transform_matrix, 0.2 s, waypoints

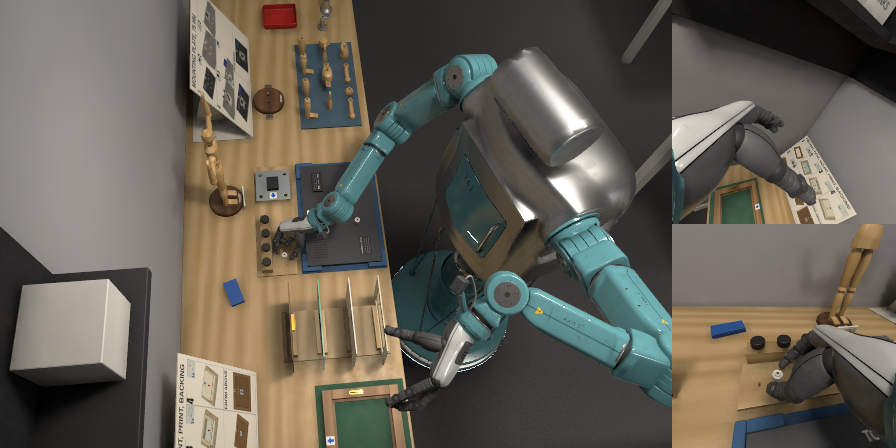R 545 -199 24, 42 40 -81, 68 -73 0, 16, tips 16 25 125, 15 69 126, 6 44 74. L 510 310 608, 79 -37 -49, -37 -92 11, 96, tips 15 12 123, 21 -106 124, 4 -106 125. Base. Camera 705 472 1591, -19 -40 -90, -92 38 3
right matrix: 0.595 0.684 0.423 0.545 0.555 -0.730 0.399 -0.199 0.581 -0.002 -0.814 0.024; gripper: 0.016; thumb: 0.016 0.025 0.125; index: 0.015 0.069 0.126; middle: 0.006 0.044 0.074
left matrix: 0.495 -0.367 0.787 0.510 -0.095 -0.924 -0.371 0.310 0.863 0.109 -0.493 0.608; gripper: 0.096; thumb: 0.015 0.012 0.123; index: 0.021 -0.106 0.124; middle: 0.004 -0.106 0.125
base: 0.000 0.000 0.000

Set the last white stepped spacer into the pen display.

right matrix: 0.590 0.687 0.424 0.546 0.557 -0.727 0.402 -0.199 0.584 -0.002 -0.812 0.022; gripper: 0.004; thumb: 0.015 0.034 0.125; index: 0.016 0.058 0.126; middle: 0.006 0.044 0.073
left matrix: 0.497 -0.366 0.787 0.510 -0.094 -0.924 -0.370 0.310 0.862 0.110 -0.494 0.608
base: 0.000 -0.001 0.000
